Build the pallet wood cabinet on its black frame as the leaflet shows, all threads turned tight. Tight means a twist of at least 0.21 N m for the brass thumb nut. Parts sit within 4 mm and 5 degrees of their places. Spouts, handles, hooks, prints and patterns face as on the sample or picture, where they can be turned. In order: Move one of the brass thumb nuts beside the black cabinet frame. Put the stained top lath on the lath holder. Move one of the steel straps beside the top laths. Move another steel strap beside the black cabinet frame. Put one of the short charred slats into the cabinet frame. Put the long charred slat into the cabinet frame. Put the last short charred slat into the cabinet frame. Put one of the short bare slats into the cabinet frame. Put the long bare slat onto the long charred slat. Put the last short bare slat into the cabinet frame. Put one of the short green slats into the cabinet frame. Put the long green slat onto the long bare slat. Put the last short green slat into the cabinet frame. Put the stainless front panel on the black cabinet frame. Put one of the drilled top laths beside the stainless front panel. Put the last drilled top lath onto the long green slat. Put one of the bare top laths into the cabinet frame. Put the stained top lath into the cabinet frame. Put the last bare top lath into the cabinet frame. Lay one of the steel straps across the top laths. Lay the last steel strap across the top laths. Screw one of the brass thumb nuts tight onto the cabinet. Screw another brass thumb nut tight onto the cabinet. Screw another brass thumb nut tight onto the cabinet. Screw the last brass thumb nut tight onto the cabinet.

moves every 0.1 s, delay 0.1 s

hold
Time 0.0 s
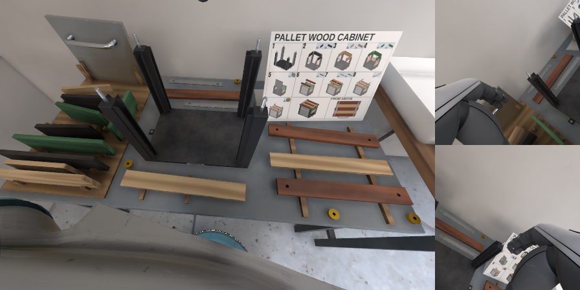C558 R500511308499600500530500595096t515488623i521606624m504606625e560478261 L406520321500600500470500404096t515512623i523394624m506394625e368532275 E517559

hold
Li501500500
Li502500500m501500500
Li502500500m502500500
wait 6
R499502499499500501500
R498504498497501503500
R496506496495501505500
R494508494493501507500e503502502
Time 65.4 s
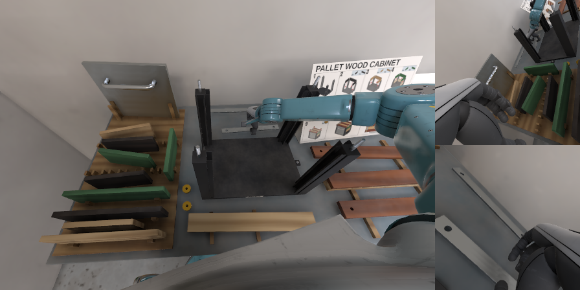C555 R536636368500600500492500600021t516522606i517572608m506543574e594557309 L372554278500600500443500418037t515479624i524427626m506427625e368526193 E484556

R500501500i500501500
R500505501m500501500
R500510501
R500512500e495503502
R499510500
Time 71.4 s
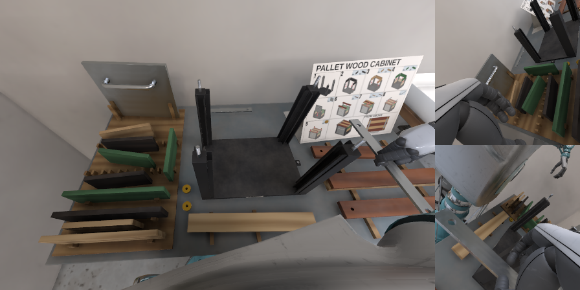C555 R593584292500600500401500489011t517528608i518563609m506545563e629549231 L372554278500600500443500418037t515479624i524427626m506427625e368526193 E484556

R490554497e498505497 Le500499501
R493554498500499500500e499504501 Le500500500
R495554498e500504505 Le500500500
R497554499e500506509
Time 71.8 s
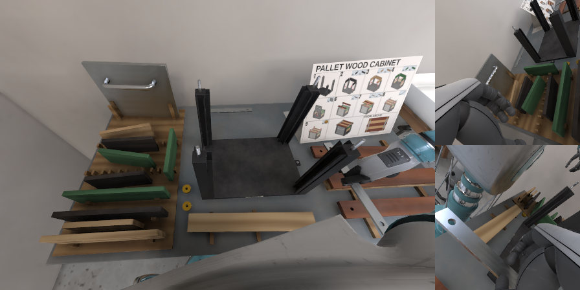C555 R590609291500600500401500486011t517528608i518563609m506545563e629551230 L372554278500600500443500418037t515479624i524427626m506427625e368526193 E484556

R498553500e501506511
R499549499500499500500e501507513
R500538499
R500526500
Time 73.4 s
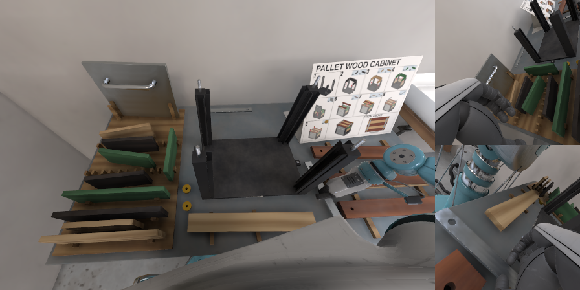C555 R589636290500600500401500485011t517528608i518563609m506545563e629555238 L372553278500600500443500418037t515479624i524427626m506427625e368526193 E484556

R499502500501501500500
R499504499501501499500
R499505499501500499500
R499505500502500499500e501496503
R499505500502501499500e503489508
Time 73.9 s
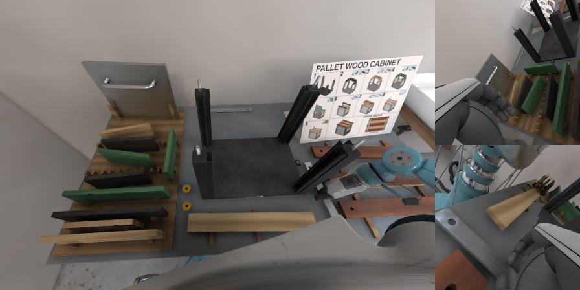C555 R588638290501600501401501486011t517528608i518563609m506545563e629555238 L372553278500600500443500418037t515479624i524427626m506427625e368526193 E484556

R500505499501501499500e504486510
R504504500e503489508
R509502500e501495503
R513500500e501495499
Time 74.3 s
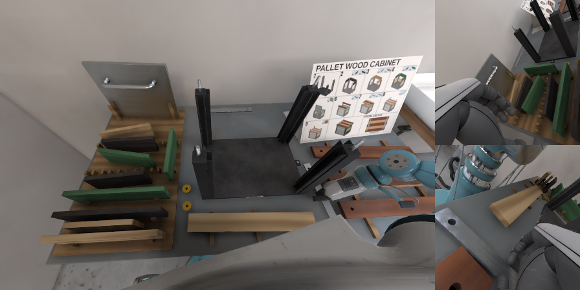C555 R589640290502600502401503487011t517528608i518563609m506545563e631550242 L372554278500600500443500418037t515479624i524427626m506427625e368526193 E484556

R514499500e501495498
R514499501e500498498
R514500501e500500498
R512501500
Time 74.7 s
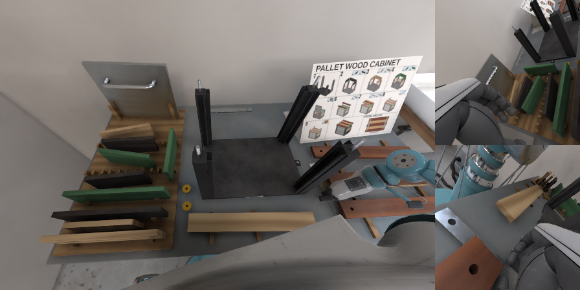C555 R595641290502600502401502487011t517528608i518563609m506545563e631550241 L372554278500600500443500418037t515479624i524427626m506427625e368526193 E484556

R510501501500500499500
R506500501
hold
hold
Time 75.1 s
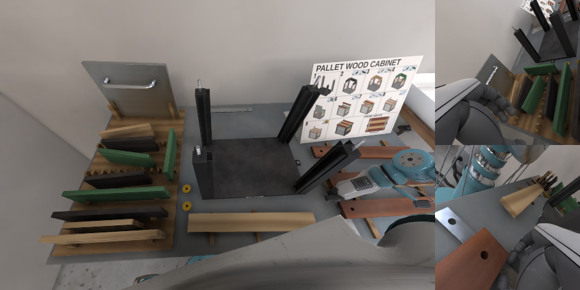C555 R599641290503600503401503487011t517528608i518563609m506545563e631549241 L372553278500600500443500418037t515479624i524427626m506427625e368526193 E484556

hold
Rt500506497i501494498
Rt500500499i500499500
R500499500t500499500i500501500
Rt500498500i500502500
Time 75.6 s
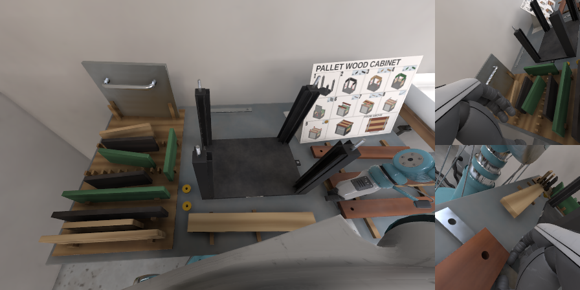C555 R599641290503600503401503487011t517528607i518563609m506545563e631549241 L372553278500600500443500418037t515479624i524427626m506427625e368526193 E484556

Rt500497500i500503500
Rt499494500i499508500m500499504
Rt499496499i499506499m500498507
Rm500498508
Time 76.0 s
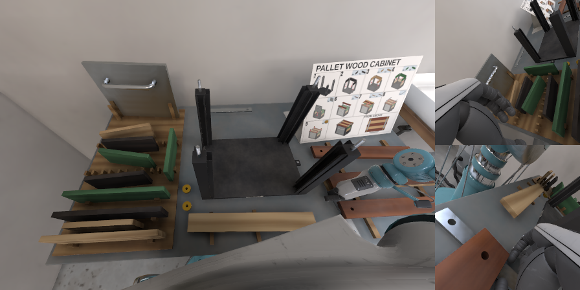C555 R599640290503600503401503487019t517523607i517569609m506544565e631549241 L372553278500600500443500418037t515479624i524427626m506427625e368526193 E484556

R500498500i500502499m500500506
R500490500t499494500i499506499m500501504
R500480501500501500500t498489507i498512507
R499467507500504500500t499486513i499515515
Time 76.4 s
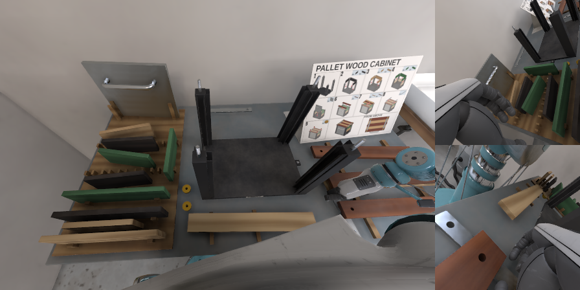C555 R599637290503600503401503487025t516519607i516575608m506544573e631548240 L372553278500600500443500418037t515479624i524427626m506427625e368526193 E484556

R498458514500506500500t500485515i500517516m500500501
R497455522500510500500t499483510i500516509
R496456529500513500500t501485505e500499502
R493458533500515500500t502491501i500506500
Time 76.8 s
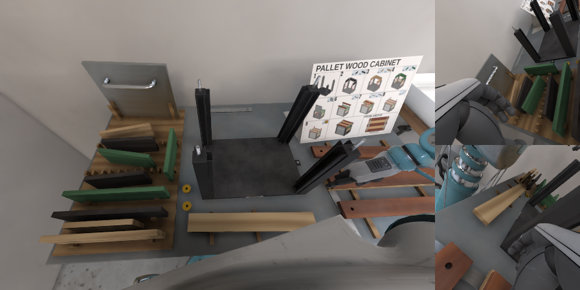C555 R598620297503600502400503499058t515498624i515598625m506544574e631545236 L372554278500600500443500418037t515479624i524427626m506427625e368526193 E484556

R489460534500516500500t500496500
R481463532499517500500
R474465530500517500500
R466469526500517500500
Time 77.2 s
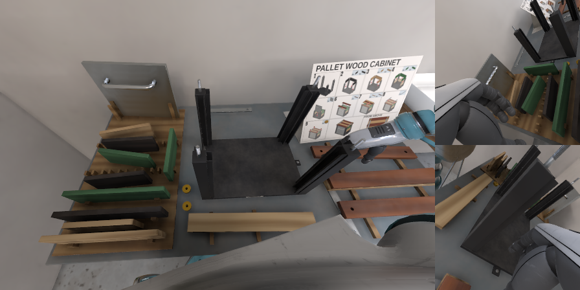C555 R592603312504600501403504523066t515491624i515601625m506544574e631544240 L372553278500600500443500418037t515479624i524427626m506427625e368526193 E484556

R461473522500516500500
R458478522500516500500
R457483525500516500500
R457489529499516500500
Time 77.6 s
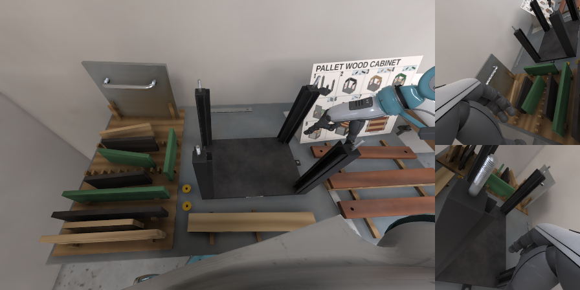C555 R575592322505600499411505545066t515491624i515601625m506544574e632540251 L372553278500600500443500418037t515479624i524427626m506427625e368526193 E484556

R458493533499516501500
R460498535500517501500
R461500537500517500500
R463503539500516500500e476492551
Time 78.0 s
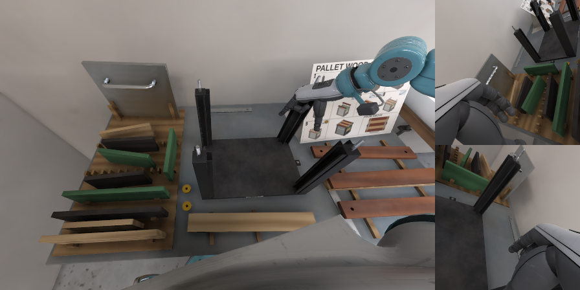C555 R558589337505600497424506565066t515491624i515601625m506544574e628537271 L372553278500600500443500418037t515479624i524427626m506427625e368526193 E484556

R465506540500516500500e472492548
R467508540501516500500e470492544
R467510540500516500500
R467511541500516500500
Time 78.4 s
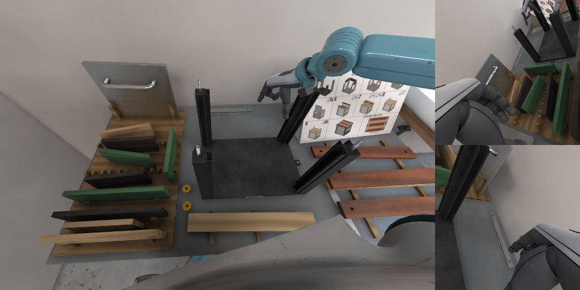C555 R542592354504600495441506581066t515491624i515601625m506544574e616534293 L372554278500600500443500418037t515479624i524427626m506427625e368525193 E484556

R468514540500516500500
R469517539501516500500
R469521538501516500500
R471526536500516500500
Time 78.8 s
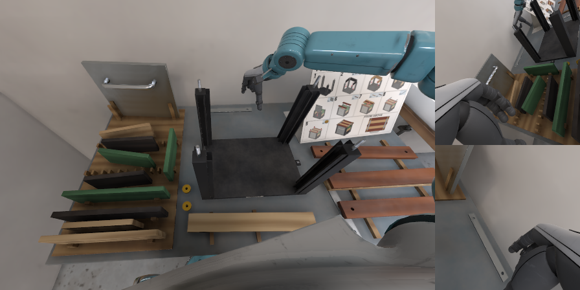C555 R528598371503600494461506592066t515491624i515601625m506544574e598534309 L372553278500600500443500418037t515479624i524427626m506427625e368526193 E484556

R473531534500516500500e451513521
R476537530500516500500
R479541526501515500500
R482543521500513500500
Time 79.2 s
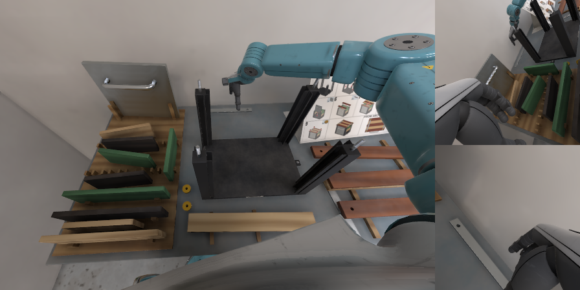C555 R516612385501600493483507598066t515491624i515601625m506544574e577541319 L372554278500600500443500418037t515479624i524427626m506427625e368526193 E484556

R485540518500511499500
R491533512501508499500
R497524507501504500500
R501514504501502500500
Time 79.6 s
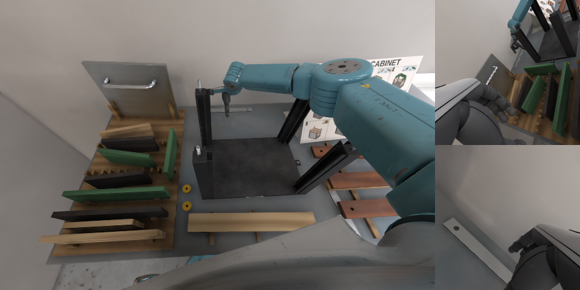C555 R510627391500600493497507600066t515491624i515601625m506544574e560552321 L372554278500600500443500418037t515479624i524427626m506427625e369526193 E484556

hold
hold
hold
hold
hold
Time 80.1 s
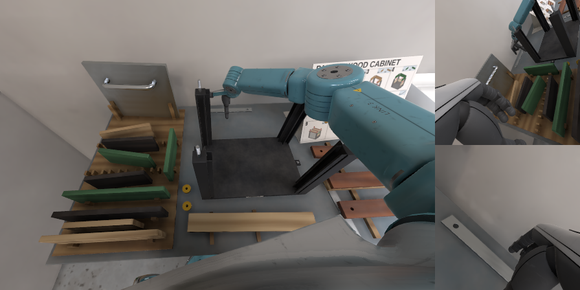C555 R510629391500600493498507600066t515491624i515601625m506544574e557554320 L372554278500600500443500418037t515479624i524427626m506427625e368526193 E484556

hold
Re497492501
Re495487502
R500500500e494487502
Re494489502
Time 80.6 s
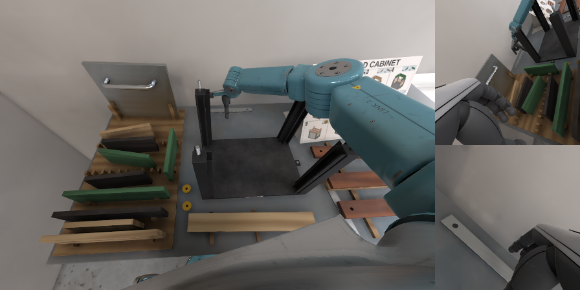C555 R510630392500600494498506600066t515491624i515601625m506544574e556552321 L372554278500600500443500418037t515479624i524427626m506427625e368526193 E484556

hold
hold
hold
R503505500500497500500
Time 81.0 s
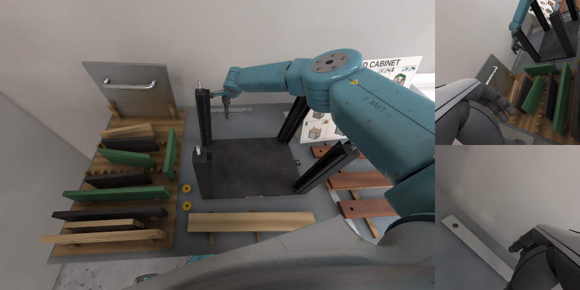C555 R510630392500600493498507600066t515491624i515601625m506544574e555549321 L372554278500600500443500418037t515479624i524427626m506427625e368526193 E484556

R506509500500494500500
R506511500500495500500e502504500
R502511500500496500500
R499510500500497500500
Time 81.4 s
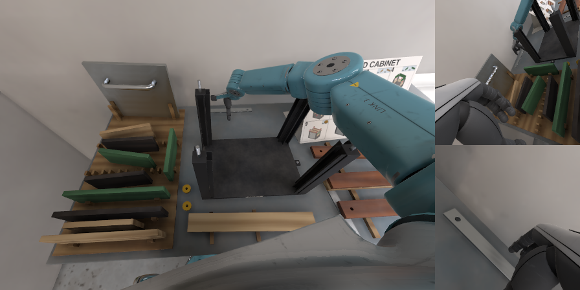C555 R512633391501600493492507599066t515491624i515601625m506544574e556550321 L372554278500600500443500418037t515479624i524427626m506427625e368526193 E484556

R500508499500498500500
R501504497500498500500
R502501495500497500500
R502500491500496500500
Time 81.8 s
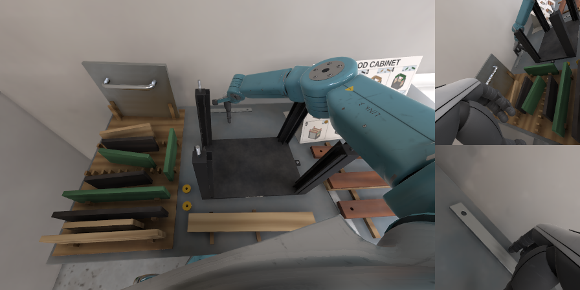C555 R512636391501600493489507599066t515491624i515601625m506544574e556552321 L372554278500600500443500418037t515479624i524427626m506427625e368526193 E484556

R502500487500495500500
R503500484500494500500
R503500484499494500500
R503500487499495500500
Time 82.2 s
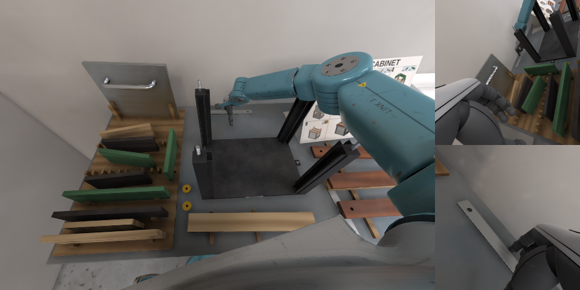C555 R513636386501600494481506598066t515491624i515602625m506544574e562550321 L372554278500600500443500418037t515479624i524427626m506427625e368526193 E484556

R503501490500496500500i500501500
R501501494
hold
hold
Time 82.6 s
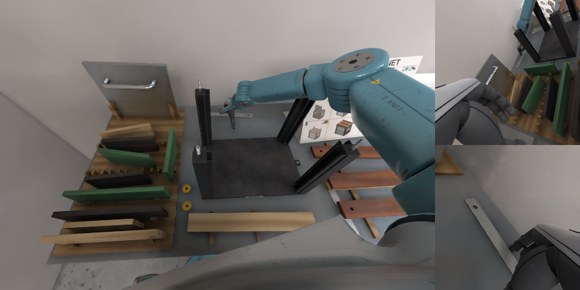C555 R513636382502600494476506597067t515491624i515603625m506544574e566548321 L372554278500600500443500418037t515479624i524427626m506427625e368526193 E484556

R499500502t500503500i500498500
R498500504500501500500t500509500
R497500505500503500500t500511499i500499500
R496500507501505500500t500511495
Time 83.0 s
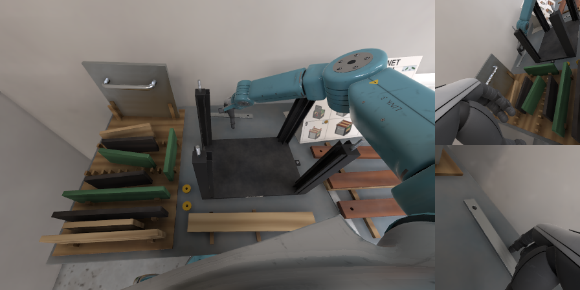C555 R513636382502600494476507597062t515496625i515601625m506544574e565549321 L372554278500600500443500418037t515479624i524427626m506427625e368526193 E484556

R496500508501506500500t500510490e488501501
R496500508502507500500t500512484e487501501
R496500509502508500500t501510487
R495500508502509500500t500506495i500497501
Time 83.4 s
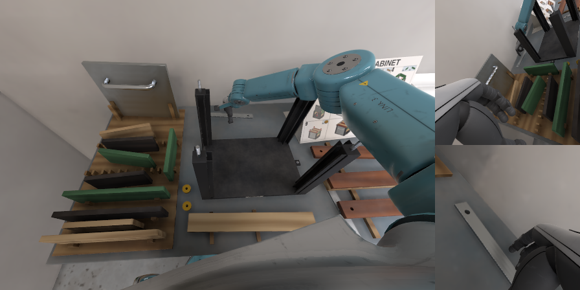C555 R511636386501600495485505599046t515512614i515601625m506544574e561549321 L372554278500600500443500418037t515479624i524427626m506427625e368526193 E484556

R495500508503510501500t500503498i500487501m500500499
R496500507503510500500t500504498i500496500m500499500
R497500506502509500500t501504498i500495500m500500501
R497500505502507500500i500493493m500500501
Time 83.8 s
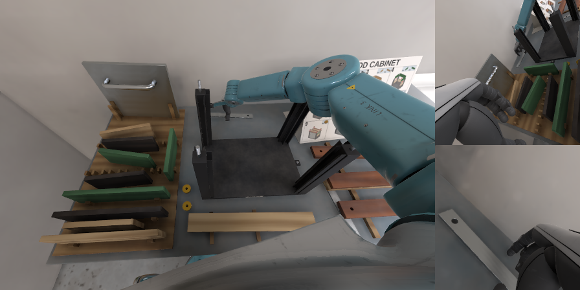C555 R509636389500600498499502600034t516519608i515592626m506544574e555552321 L372554278500600500443500418037t515479624i524427626m506427625e368526193 E484556

R498500504501505500500i500489488
R499500502i501489483
Ri501490488
Rt499499500i500499501m500500499
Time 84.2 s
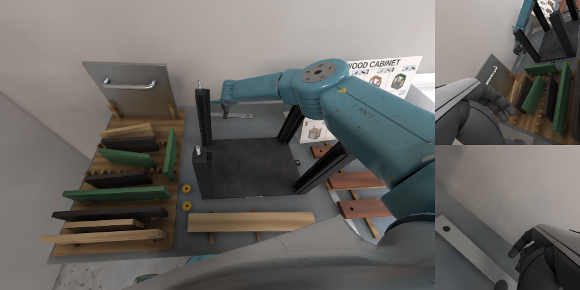C555 R509636391500600500507500600026t517521607i515580613m506543575e552553320 L372554278500600500443500418037t515479624i524427626m506427625e368526193 E484556

Rt500504499i500498503m500500497
Rt500501500i500498498m500500499
Rt500499500i500499495m500500501
Ri500500497
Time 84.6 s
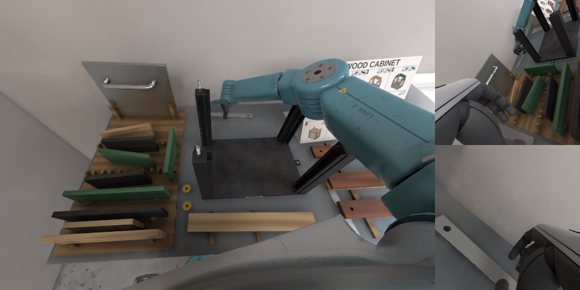C555 R509637391500600500507500600021t517523606i516576611m506544573e552553320 L372554278500600500443500418037t515479624i524427626m506427625e368526193 E484556

R500501500t500499500i500497499
R499505500t500501500i501494499m500500499
R499510499t501500500i500498500m499500500
R499512499t500499500m500500501
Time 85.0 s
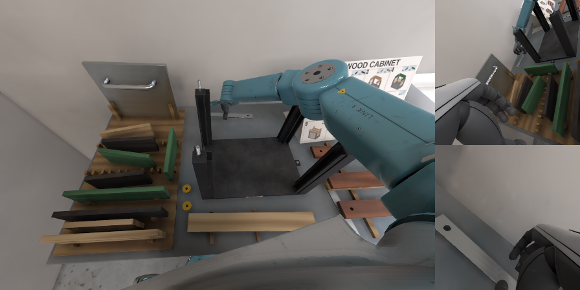C555 R508637391500600500507500600021t516522606i517572607m506544574e551554320 L372554278500600500443500418037t515479624i524427626m506427625e368526193 E484556

R500510499t500499500i500501500m500500501
R500506500
R500502500
hold
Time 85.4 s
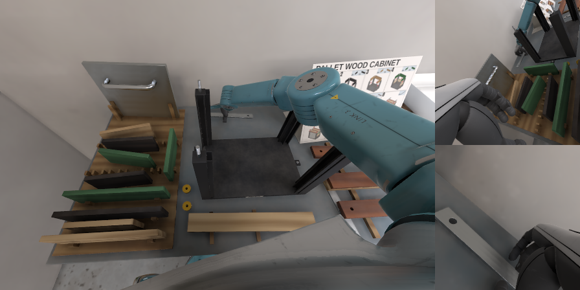C555 R508641390500600500507500600022t517521606i517572607m506544575e550557319 L372554278500600500443500418037t515479624i524427626m506427625e368526193 E484556

hold
Rt501505500i501495500
hold
Ri500495500
Rt500502500i500495500
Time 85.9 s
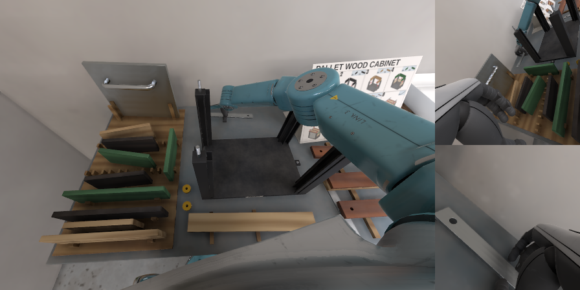C555 R508641390500600500507500600017t517524606i517569607m506544575e550557319 L372554278500600500443500418037t515479624i524427626m506427625e368526193 E484556

Rt500502500i500495500
Rt500502500i501495500
Rt500503500i500501500
hold
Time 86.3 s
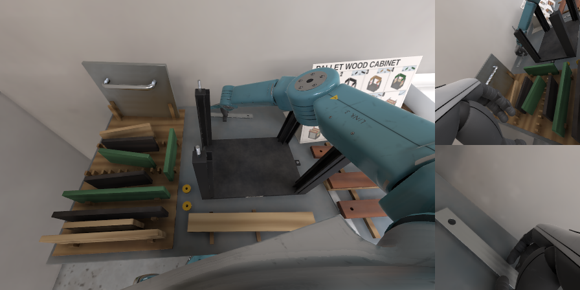C555 R508641390500600500507500600011t517527606i518564608m506543575e550557319 L372554278500600500443500418037t515479624i524427626m506427625e368526193 E484556

Rt500502499i500496499m500500499
Rt500505497i501491497m500500497
R500501500t501508496i502489495
Rt501509496m500500497
Rt501510496i502489495m500500497
Rm500500497
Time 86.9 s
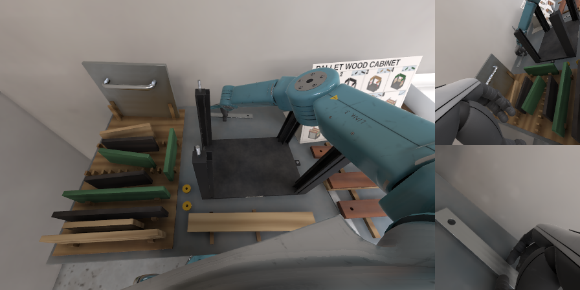C555 R508641391500600500507500600010t517528607i518564608m506544571e550557319 L372554278500600500443500418037t515479624i524427626m506427625e368526194 E484556

Rm500500497
hold
Rm500500497
hold
Rm500500497
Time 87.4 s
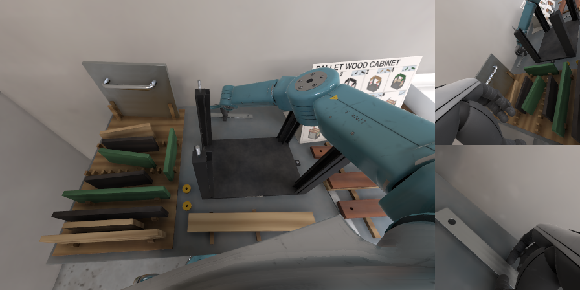C555 R508641391500600500507500600010t518528607i518564608m506544567e550557319 L372554278500600500443500418037t515479624i524427626m506427625e368526194 E484556

R500496500
R500489500
R501476501m500501498
R501462500
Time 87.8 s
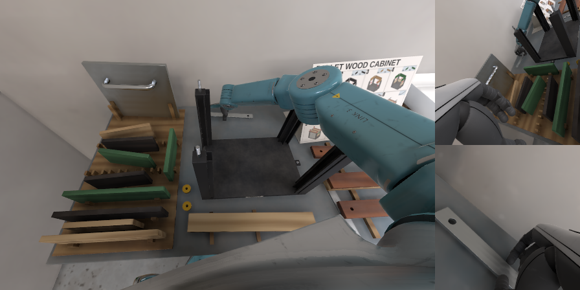C555 R508639390500600500506500600010t518528607i518564608m506544564e551555320 L372554278500600500443500418037t515479624i524427626m506427625e368526193 E484556

R501451499e519466506
R503446498500498500500e522463504
R505445496500496500500e523463502
R507444495500495500500e525465499
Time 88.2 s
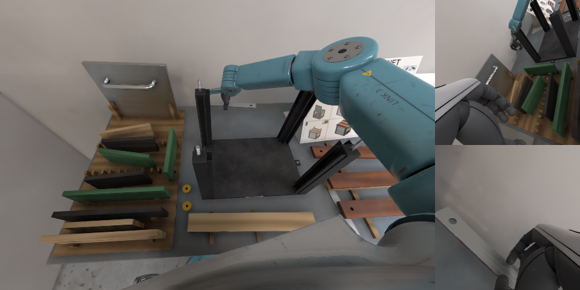C555 R509621390500600500505500600011t518528607i518563608m506545563e559542322 L372554278500600500443500418037t515479624i524427626m506427625e368526193 E484556

R511445493499493500500e528467496
R514447490499491500500e532469493
R519450487500488500500e536473490
R523454484500485500500e542477485
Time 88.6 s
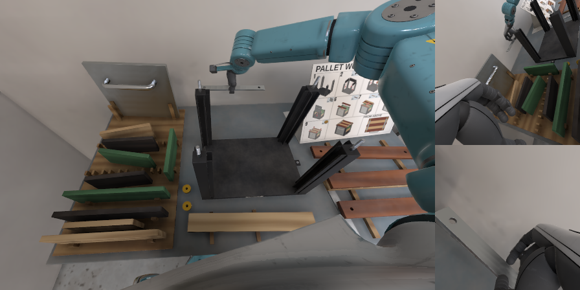C555 R513597387500600500495500600011t518528607i518563608m506545563e571528320 L372554278500600500443500418037t515479624i524427626m506427625e368526193 E484556

R526458481499483500500e543482482
R528463478499482500500e544488479
R529464475499481500500e544491476
R529464472500481500500e541493473
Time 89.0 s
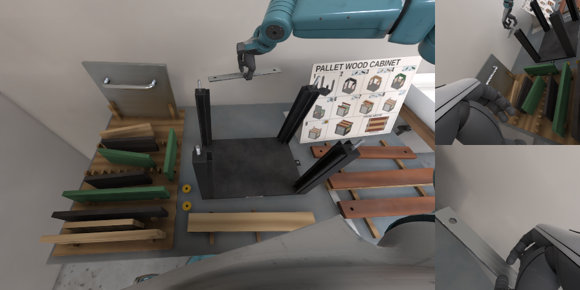C555 R524580379500600500472500596011t518528607i518563608m506545563e590520312 L372554278500600500443500418037t515479624i524427626m506427625e368526193 E484556

R529464470500482500500
R528466468499482500500
R527467465499483500500
R527468462499484500500
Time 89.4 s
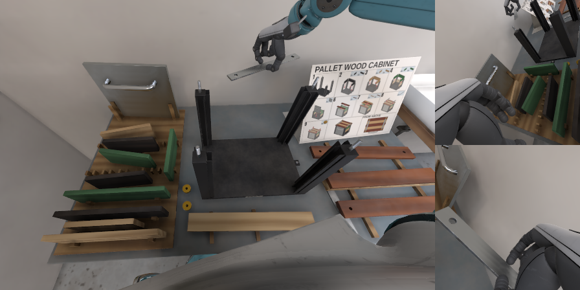C555 R536566366500600500447499585011t518528607i518563608m506545563e606520301 L372555278500600500443500418037t515479624i524427626m506427625e368526194 E484556

R528472460500484499500
R529479458500484499500
R529485456499484500500
R530490455499483500500
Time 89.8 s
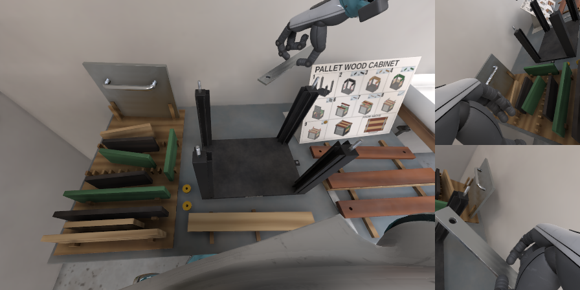C555 R548554349500600501429499570011t518528607i518563608m506545563e619524287 L372555278500600500443500418037t515479624i524427626m506427625e368526194 E484556

R530494454499483500500
R530498454499484500500
R531501454499484500500e513528466
R531503454499484500500t499511494e509531468
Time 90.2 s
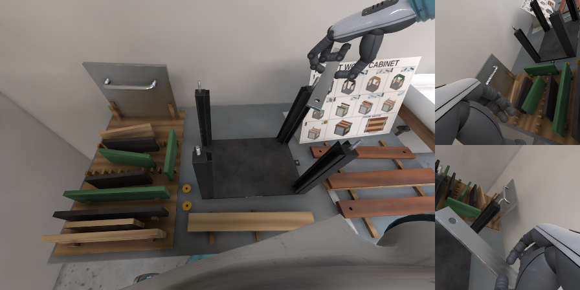C555 R560552329500600501414499551011t518528607i518563608m506545563e627533272 L372555278500600500443500418037t515479624i524427626m506427625e368526194 E484556

R530505454499485500500e506534469
R529507454499485499500
R529511454499484499500
R528515455499484500500
